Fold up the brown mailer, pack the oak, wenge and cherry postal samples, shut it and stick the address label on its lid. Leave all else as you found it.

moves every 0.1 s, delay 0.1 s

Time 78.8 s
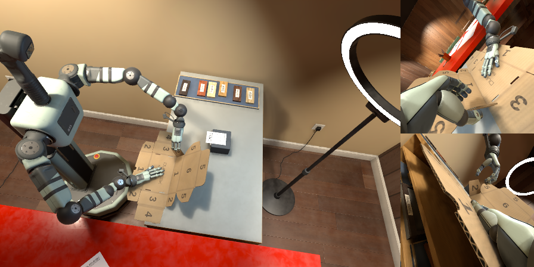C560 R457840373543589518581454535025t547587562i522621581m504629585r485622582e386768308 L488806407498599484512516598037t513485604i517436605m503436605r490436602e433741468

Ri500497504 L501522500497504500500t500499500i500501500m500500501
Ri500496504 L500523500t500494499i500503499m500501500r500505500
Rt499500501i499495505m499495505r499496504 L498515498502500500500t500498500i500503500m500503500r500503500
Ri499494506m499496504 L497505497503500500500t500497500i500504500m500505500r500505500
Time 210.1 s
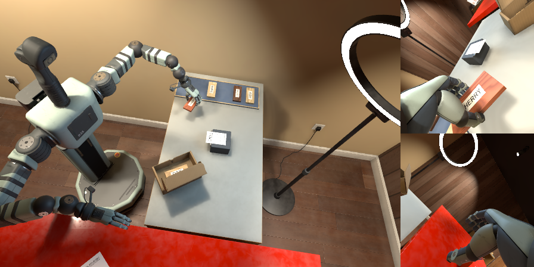C560 R443753297557581484578441479066t512500605i517579605m504578605r490579602e329739294 L510800478504600496414505551050t513492605i518430606m503429605r489429602e429746526

L482498442499513499500
L481498442499513498500
L481498442498514498500
L482498442498514499500
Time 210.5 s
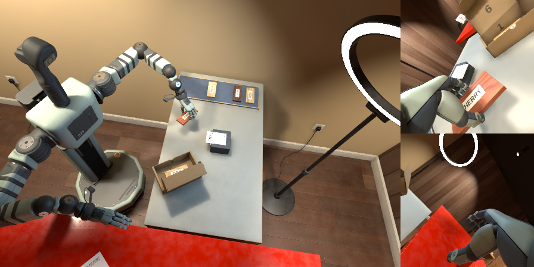C560 R443753297557581484578441479066t512500605i517579605m504578605r490579602e329739294 L502800450505600494428508568050t513492605i518430606m503429605r489429602e439744520

L482498442499514499500
L482498442499513498500
L482498442498513498500e531497471
L482499442498513499500e531500467
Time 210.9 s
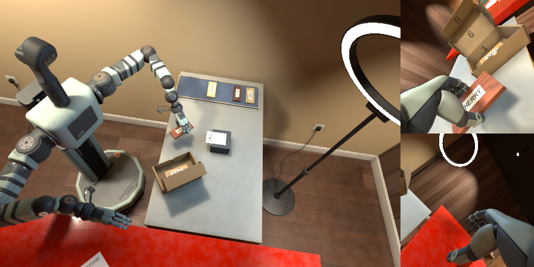C560 R443753297557581484578441479066t512500605i517579605m504578605r490579602e329739294 L495800424505599491443511582050t513492605i518430606m503429605r489429602e451742510

L482498443499513499500
L482498443499513498500
L483498446499513498500
L489499466499508499500
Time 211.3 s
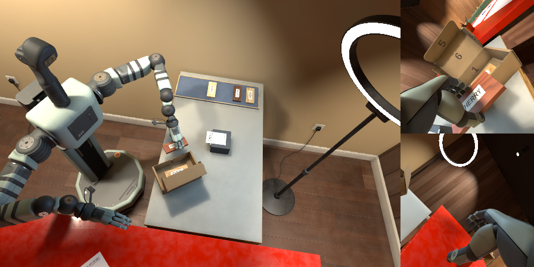C560 R443753297557581484578441479066t512500605i517579605m504578605r490579602e329739294 L487799400505599488460513591050t513492605i518430606m503429605r489429602e463741493

hold
hold
L499499503
Lt499482498i499511499m501505499r501503500
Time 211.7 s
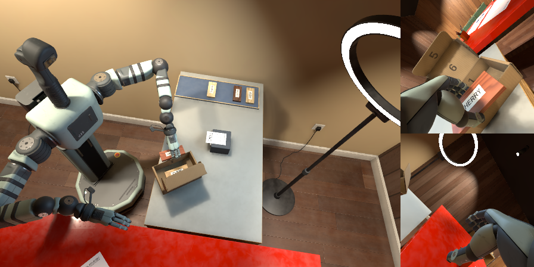C560 R443753297557581484578441478066t512500605i517579605m504578605r490579602e328739294 L485799394505599488464513592050t513492605i518430606m503429605r489429602e464741491

hold
L504502490501500501500
L510506472504499502500
L514512461506498502500
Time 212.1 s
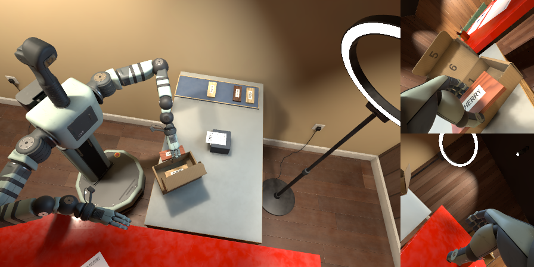C560 R443753297557581484578441479066t512500605i517579605m504578605r490579602e328739294 L487800391504599488464512592050t512492605i517430606m504429605r490429602e467740484

L514517461506498502500e514504448
L511524470506498502500e509510455
L508531481505499502500
L505531490503500501500
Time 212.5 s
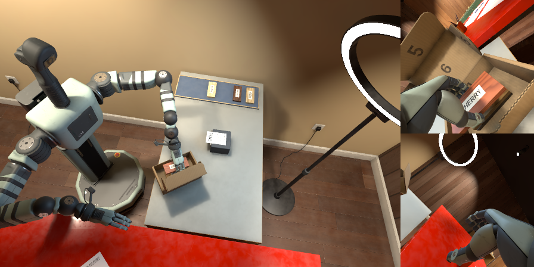C560 R443753297557581484578441478066t512500605i517579605m504578605r490579602e328739294 L492809376500600498461502592050t512492605i517430606m504429605r490429602e471743465

L502523497
L500512500t500491500i500505500m500502500r500501500
L499504502t501500500i500501500m500501500r500501500
Lt500501500i500499500m500499500r500499500
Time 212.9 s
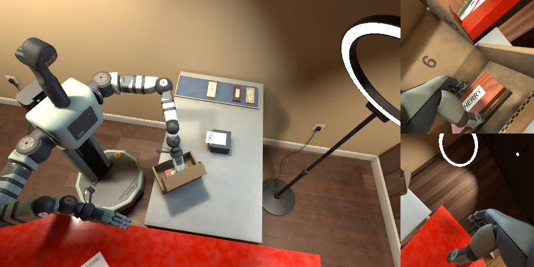C560 R443753297557581484578441479066t512500605i517579605m504578605r490579602e328739294 L493818374500600500461500592051t512493605i517430606m504429605r490429602e471746462

Li500499500
Li500499500m500498500r500498500
Lt499500500i500499500r500498500
Lt500505500i500495500m500495500r500495500
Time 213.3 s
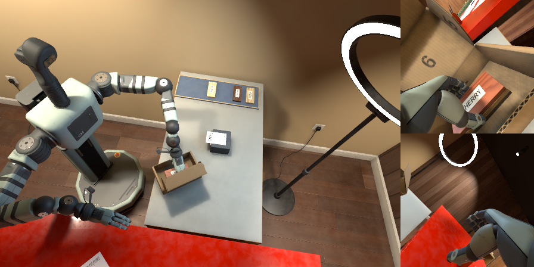C560 R443753297557581484578441479066t512500605i517579605m504578605r490579602e328739294 L493818374500600500461500592054t513495605i518428606m504427605r490427602e471746462

Lt500507500i500493500m500494500r500494500
Lt500505500r500495500
hold
hold
hold
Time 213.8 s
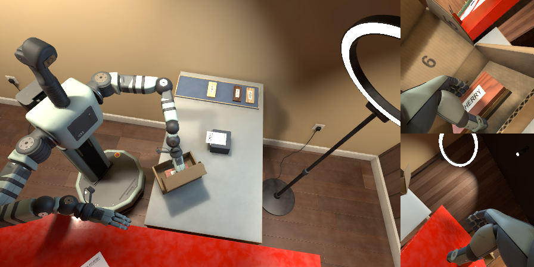C560 R443753297557581484578441479066t512500605i517579605m504578605r490579602e328739294 L493818374500600500461500592067t512501605i518421606m504421605r490421602e471746462

hold
hold
L500500502
hold
L499500502
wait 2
L499484502
